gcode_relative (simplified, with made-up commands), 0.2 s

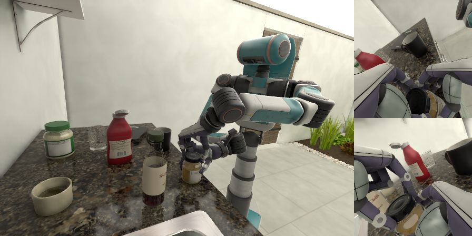R 609 -70 48, 93 9 -35, 10 -99 1, 59, tips 17 8 124, 21 82 123, 4 82 124, -12 81 120, -28 76 107. L 608 -71 89, 0 0 -100, 13 99 0, 48, tips 21 -12 123, 25 -75 123, 7 -76 123, -8 -28 64, -17 -31 56. Camera 1064 167 355, -80 -55 -26, -58 81 7

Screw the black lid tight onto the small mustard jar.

T1 G91 G1 X0.3 Y0.4 Z0.0 A0.0 B0.0 C0.0 S43.8
T2 G91 G1 X0.0 Y1.0 Z-0.1 A-0.2 B-0.2 C-0.2 S33.1
T2 M100 (thumb) -1.3 0.0 0.0
T2 M100 (index) 0.9 -0.6 0.1
